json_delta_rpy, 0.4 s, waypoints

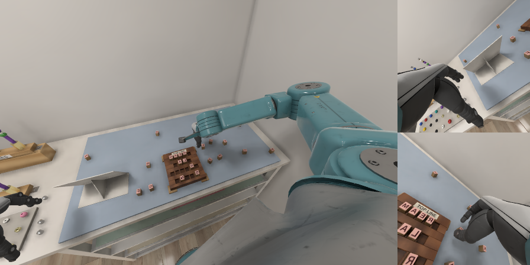R 457 -273 90, 0 1 -100, 91 -41 0, 12, tips 15 28 124, 15 67 125, 6 44 74. L 427 256 160, 0 0 -100, -98 20 0, 96, tips 15 12 123, 21 -106 124, 4 -106 125. Base. Head -35 45. Camera 126 -47 552, 58 -41 -71, -57 -82 0

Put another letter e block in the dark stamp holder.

{"right": {"position": {"x": 6.5, "y": -44.2, "z": -10.3}, "rotation": {"roll": -0.5, "pitch": -0.1, "yaw": -3.3}, "thumb": {"thumb_x": -0.3, "thumb_y": 0.2, "thumb_z": 0.0}, "index": {"index_x": -0.1, "index_y": -0.3, "index_z": -0.1}, "middle": {"middle_x": 0.0, "middle_y": 0.1, "middle_z": 0.7}}, "left": {"position": {"x": 0.0, "y": 0.1, "z": 0.1}, "rotation": {"roll": 0.1, "pitch": 0.0, "yaw": 0.7}}, "base": {"forward": 0.1, "left": 0.2, "turn_left": 0.0}, "head": {"pan": 0.1, "tilt": 0.0}}
